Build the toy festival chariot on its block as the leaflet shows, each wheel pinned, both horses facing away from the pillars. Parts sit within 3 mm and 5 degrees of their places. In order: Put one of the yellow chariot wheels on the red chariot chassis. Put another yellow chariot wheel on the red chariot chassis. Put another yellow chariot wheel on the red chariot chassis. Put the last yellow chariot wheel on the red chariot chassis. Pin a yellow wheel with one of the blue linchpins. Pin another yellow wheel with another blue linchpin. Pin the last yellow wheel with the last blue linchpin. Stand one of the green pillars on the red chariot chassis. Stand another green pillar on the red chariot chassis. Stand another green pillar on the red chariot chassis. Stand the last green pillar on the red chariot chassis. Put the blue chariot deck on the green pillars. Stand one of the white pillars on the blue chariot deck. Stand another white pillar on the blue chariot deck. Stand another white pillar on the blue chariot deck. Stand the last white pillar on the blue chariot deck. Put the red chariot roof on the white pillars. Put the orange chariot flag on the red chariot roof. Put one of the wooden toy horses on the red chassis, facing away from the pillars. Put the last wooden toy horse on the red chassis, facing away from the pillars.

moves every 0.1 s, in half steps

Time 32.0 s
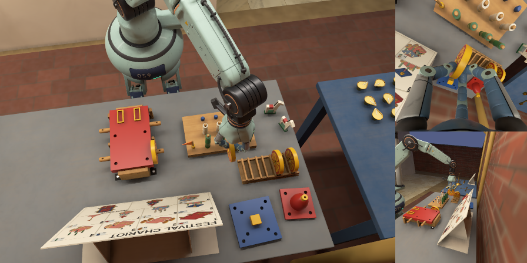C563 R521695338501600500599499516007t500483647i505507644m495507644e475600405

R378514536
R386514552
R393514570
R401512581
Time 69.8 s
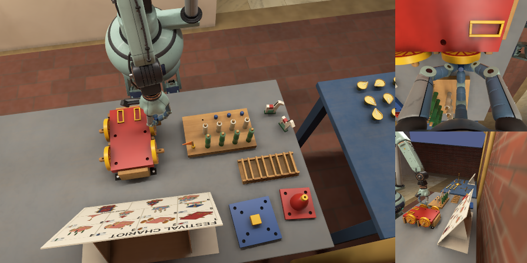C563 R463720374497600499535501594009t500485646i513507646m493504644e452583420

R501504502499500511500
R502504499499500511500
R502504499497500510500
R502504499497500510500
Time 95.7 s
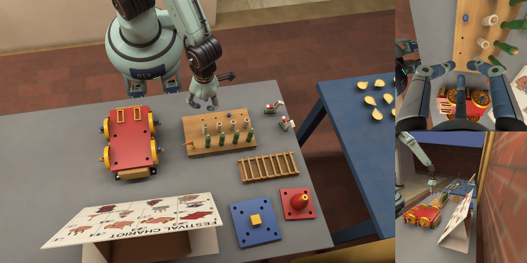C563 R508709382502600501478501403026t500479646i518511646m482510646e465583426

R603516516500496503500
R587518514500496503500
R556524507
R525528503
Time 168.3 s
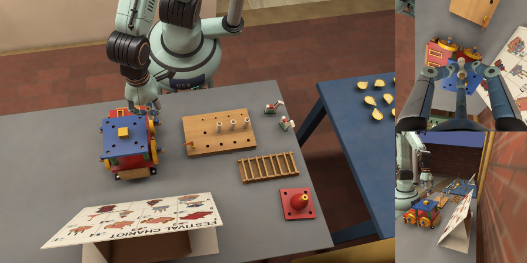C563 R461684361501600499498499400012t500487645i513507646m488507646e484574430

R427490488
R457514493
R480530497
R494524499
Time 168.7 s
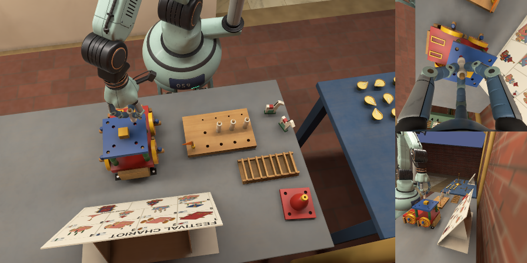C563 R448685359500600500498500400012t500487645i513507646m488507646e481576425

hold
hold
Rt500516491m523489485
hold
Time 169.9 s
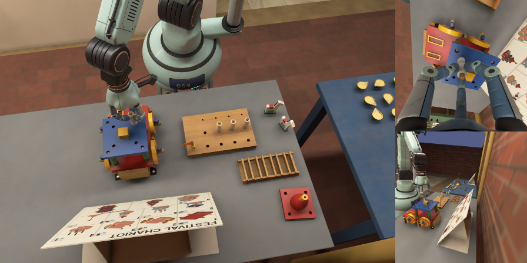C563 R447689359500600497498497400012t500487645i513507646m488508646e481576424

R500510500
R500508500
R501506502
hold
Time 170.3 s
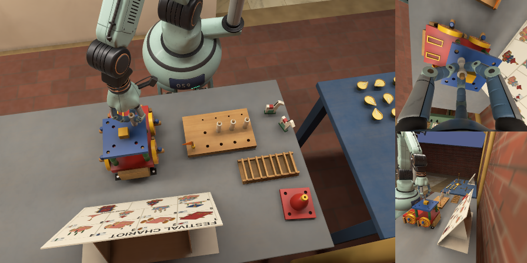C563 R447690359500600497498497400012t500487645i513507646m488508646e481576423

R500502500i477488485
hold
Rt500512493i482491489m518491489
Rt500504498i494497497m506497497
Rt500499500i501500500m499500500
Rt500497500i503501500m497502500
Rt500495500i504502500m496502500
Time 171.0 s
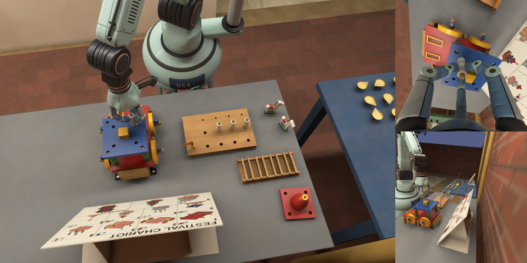C563 R447690359500600497498497400016t500485646i515508646m486509646e481576423

Rt500492500i505503500m495503500
Rt500494501
Ri502502501
hold
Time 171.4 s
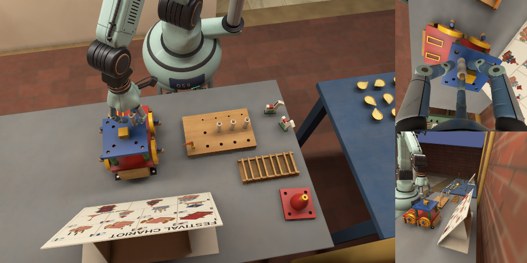C563 R447691359500600497498497400028t500478646i520511646m481511646e480576423

hold
R500480500t500499500m499500500
R500456500
R504432502
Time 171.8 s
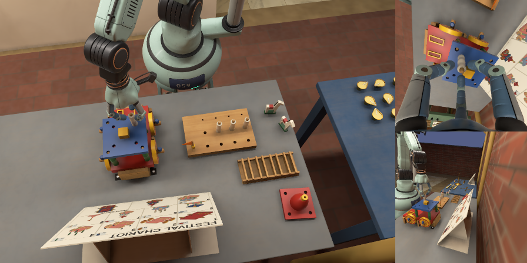C563 R448684359500600497498497400029t500477646i520512647m480511646e482575426

R511422501500504500500
R532442506500510500500
R557474509502516499500
R584508514502524499500
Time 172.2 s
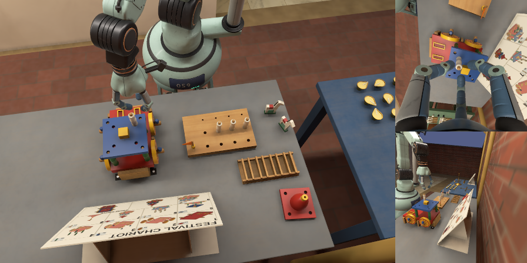C563 R455674360499600497491497400029t500477646i520512647m480511646e486574435

R601532516502530499500
R610544518502532499500
R615546518500532497500
R613546519500532497500
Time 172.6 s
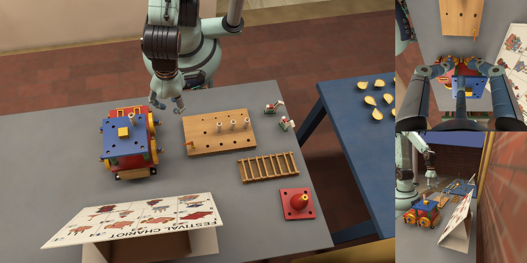C563 R481683364499600498465498406029t500477646i520512647m480511646e487573439

R612546517502534496500
R612546517502534496500
R613548516500532497500
R605554515500530497500
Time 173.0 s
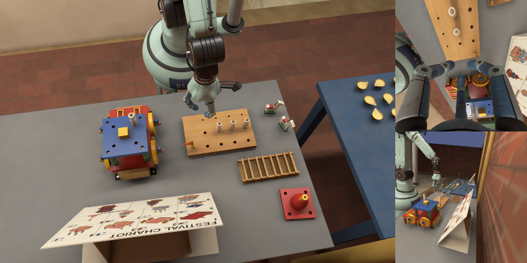C563 R506694368499600499443498418029t500477646i520512647m480511646e487574433

R591566516500526497500
R559580510500516497500
R528586504500508497500
R510572500
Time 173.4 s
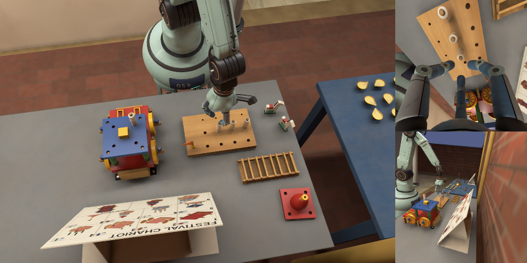C563 R517711370499600500434499425029t500477646i520512647m480511646e493578419

R503548500
R500524500
R498508501
hold
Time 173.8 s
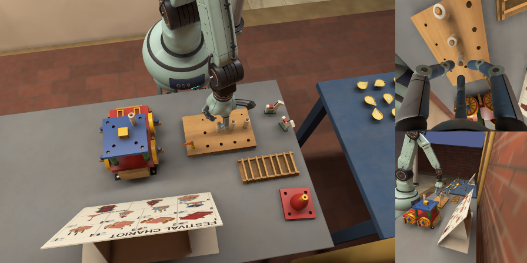C563 R517715370500600500434500425029t500477646i520512647m480511646e496580414

hold
R500514500
R501528502
R501534502
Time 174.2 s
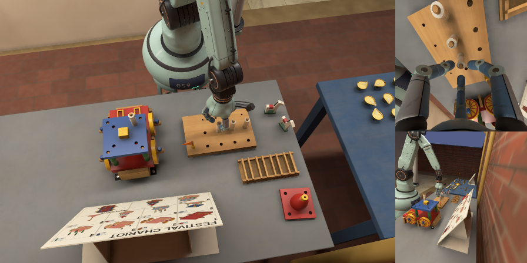C563 R517718370500600500434500425029t500477646i520512647m480511646e497581412

R502536499
R500530500
R500522500
R500510500
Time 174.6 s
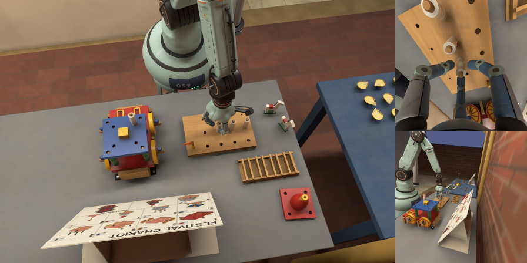C563 R517725370500600500434500425029t500477646i520512647m480511646e499585406

hold
hold
Rt500505500i495497500m504498500
hold
Rt500505500
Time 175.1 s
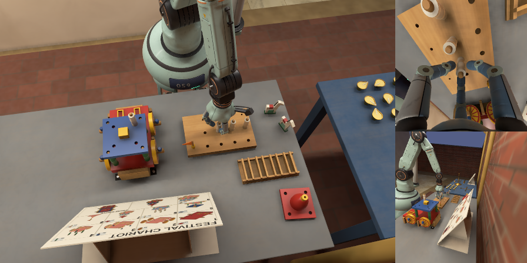C563 R517725370500600500434500424023t500481647i517510647m483510646e499585406

Rt500505500i495497499m504498500
Rt500505500i495497499m504498500
Rt500505500i495497500
Rt500503498i496498498m503498498
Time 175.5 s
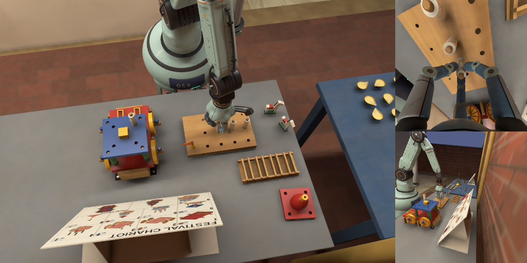C563 R517725370500600500434500424015t500485647i513508647m485509647e499585406

Rt500510495i488493493m512493493
Rt500516490i479488485m521488486
Rt500518490i478487484m523487485
hold
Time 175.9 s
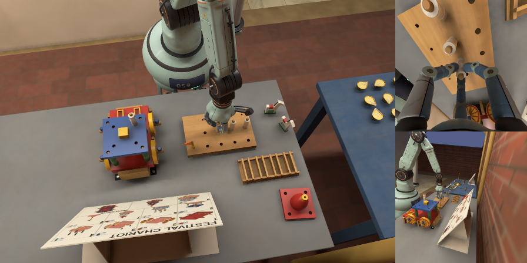C563 R517725370500600500434500424012t500486646i511507646m487508645e499585406

hold
R500480500
R500454500
R494424499
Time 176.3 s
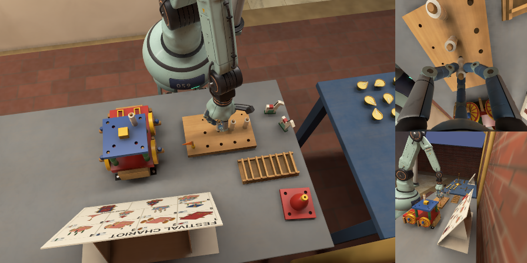C563 R517720370500600500434500424012t500486646i511507646m487508645e497582410

R485406494
R457412483
R427428468
R405444459
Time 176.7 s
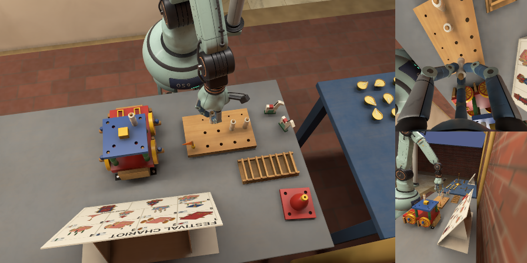C563 R508702366500600499435500424012t500486646i511507646m487508645e490576424

R393452453
R391456453
R389458452
R387458451
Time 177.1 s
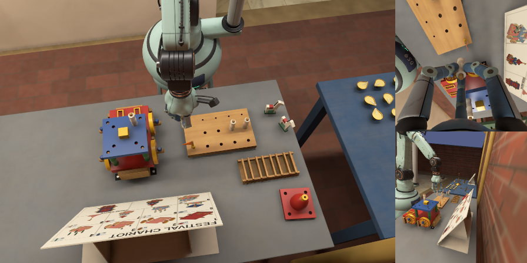C563 R488692357501600500434500424012t500486646i511507646m487508645e486575426

R387458451
R388458453
R393462453
R407476461
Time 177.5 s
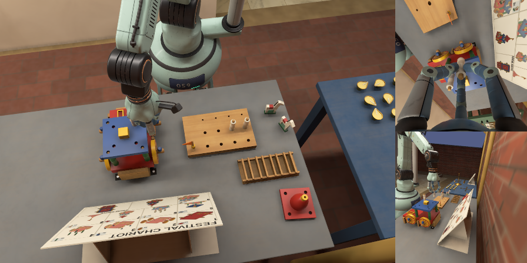C563 R460682346501600500434500424012t500486646i511507646m487508645e482577420

R428496469
R457518480
R481532492
R494522499
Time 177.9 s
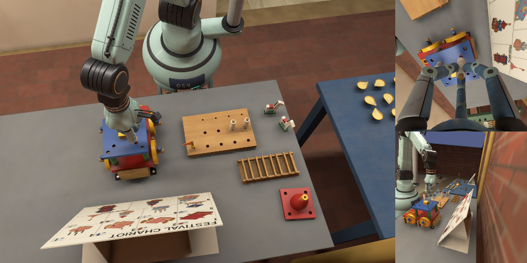C563 R450685342500600500434500424012t500486646i511507646m487508645e478580413

R500506500
hold
hold
R500502500
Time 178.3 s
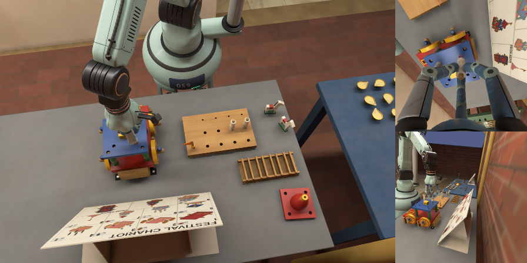C563 R450685341500600500434500425012t500486646i511507646m487508645e478580413

R503502500500500503500
R503504500501500504500
R503506500
R503510500501500502500
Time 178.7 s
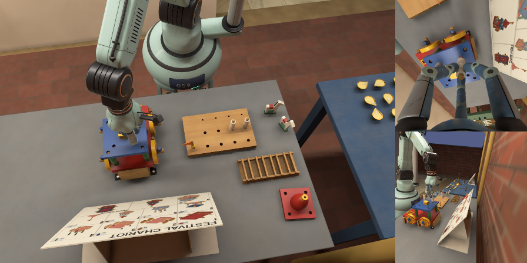C563 R451687342497600500434498425012t500486646i511507646m487508645e478580413

R502510499
R500510500m521486485
R500510500
R500510500
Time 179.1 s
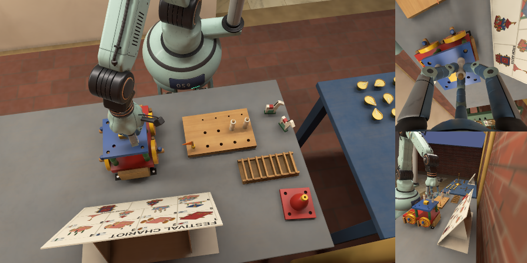C563 R451689342497600500434498424012t500486646i511507645m487508645e478581412

R500510500
R500510500
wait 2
Rt500513493i484490490m517490490
Rt500505498i494496497m506496497
Rt500499500i501500500m499500500
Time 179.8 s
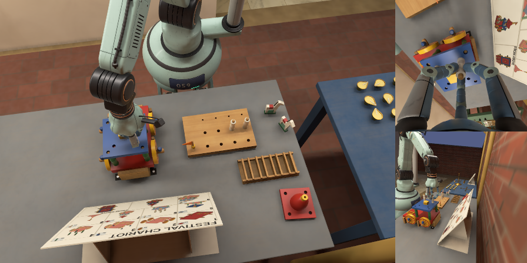C563 R451690341497600500434498424013t500486646i512507646m486508646e478581411

Rt500497500i503502500m497501500
Rt500495500i504502500m496502500
Rt500493500i506504500m495503500
hold
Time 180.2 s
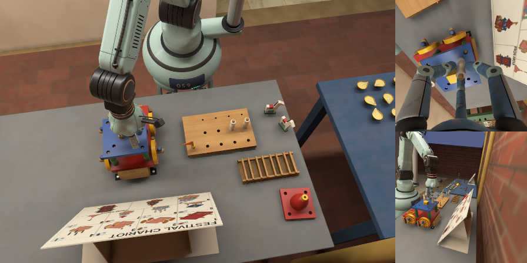C563 R451691342497600500434498424025t500479646i516510646m481510646e478581411

Ri504502501m498501501
hold
hold
R500482500i501500500
R500458500
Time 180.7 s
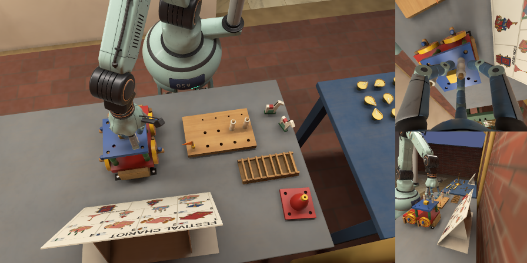C563 R451689341497600500434498424029t500477646i519511647m480511647e478581412

R501434502
R508424504m500501500
R529440511500502500500
R550468519500504500500
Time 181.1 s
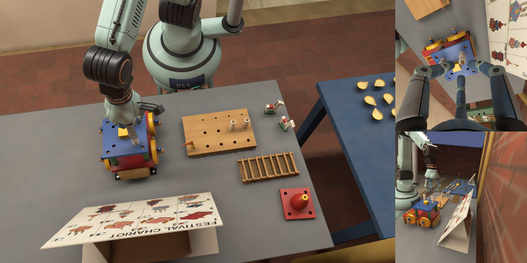C563 R452676342497600500434498425029t500477646i520511646m480511647e481578419

R575504528502506499500
R592530535500506497500
R598540538499506498500
R602542540499506498500
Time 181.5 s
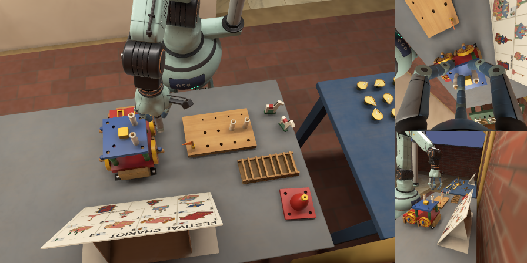C563 R470678349497600500431498427029t500477646i520511646m480512647e485575426

R603544542500506497500
R606544542500508497500
R606544542500508497500
R605544541500506497500
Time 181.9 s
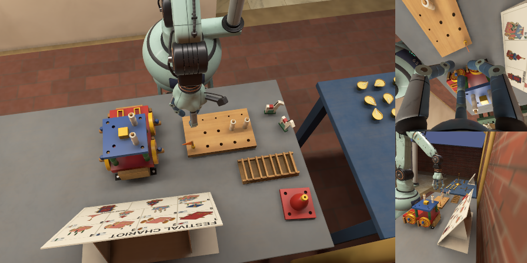C563 R495689359497600500427498432030t500477646i520511646m480512647e487575429

R603544539500506497500
R602544540499508496500
R602548540501508494500
R597552537502506496500
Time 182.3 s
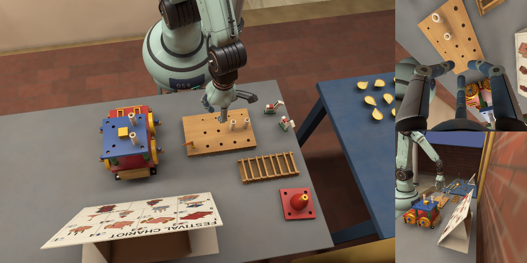C563 R518698368499600499424499436030t500477646i520511646m480512647e491576425

R572564528500504497500
R543572517
R520562507500502497500
R507544502
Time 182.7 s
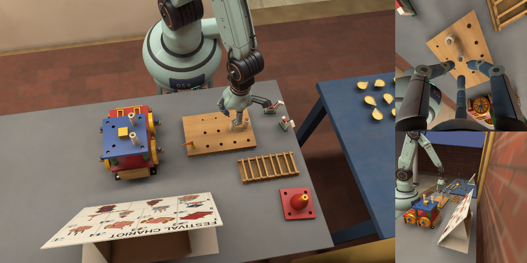C563 R529712372499600500422499437030t500477646i520511646m480512647e499580415

R500522500
R500506500
hold
hold
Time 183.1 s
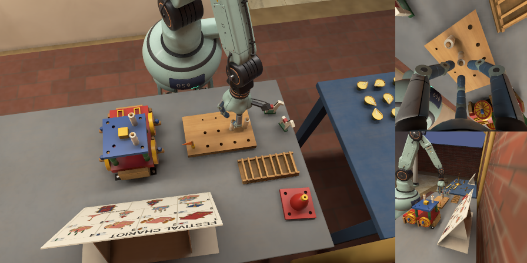C563 R530715372500600500422500437030t500477646i520511646m480512647e500581413

R500514500
R500528500
R500536500
R502536499
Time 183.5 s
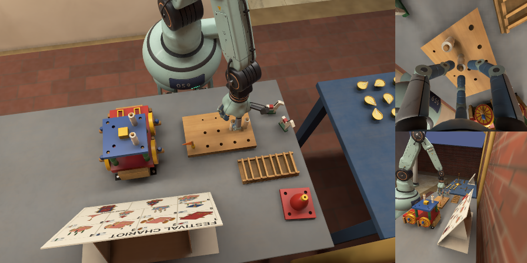C563 R530721372500600500422500437030t500477646i520511646m480512647e502583410

R500530500
R500522500
hold
R500504500
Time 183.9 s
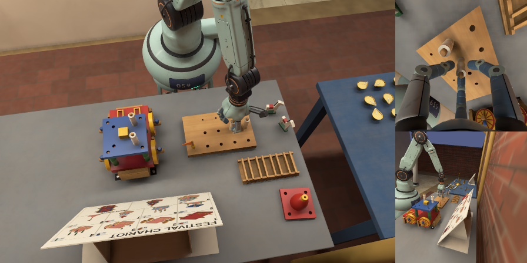C563 R530725372500600500422500437030t500477646i520511646m480512647e505586406

hold
Rt500504500i496498500m504497500
hold
Ri496498500m504497500
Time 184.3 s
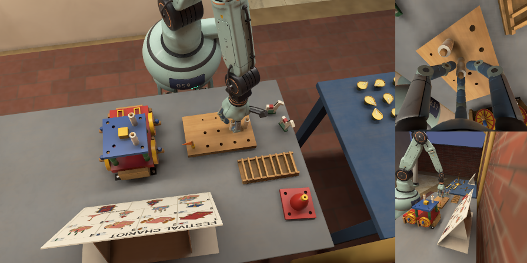C563 R530726372500600500422500437023t500481646i517510647m483510647e505586406

Rt500504501i496498500m505497500
Rt500504501i496498500m505497500
Rt500504500i496497500m505497500
Rt500503500i496497500m505497500
